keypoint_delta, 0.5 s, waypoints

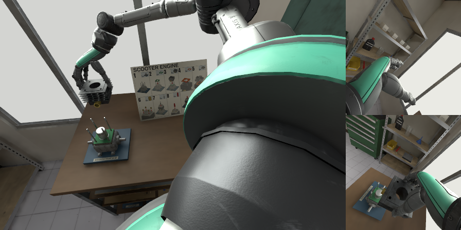R -296 327 450, 0 98 -19, -99 -2 -14, 87, tips 15 -6 125, 21 97 125, 4 96 126, -13 96 122, -28 91 109. L -551 125 -159, -6 10 99, 99 14 5, 96, tips 15 12 123, 21 -106 124, 4 -106 125, -13 -107 122, -28 -104 102. Base. Head -54 48. Camera 644, 0 74 67, 100 0 0

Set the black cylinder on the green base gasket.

R488534444479503504509499508t505570490i500464498m501480498r501492500l500498501 L501500499 B500500500
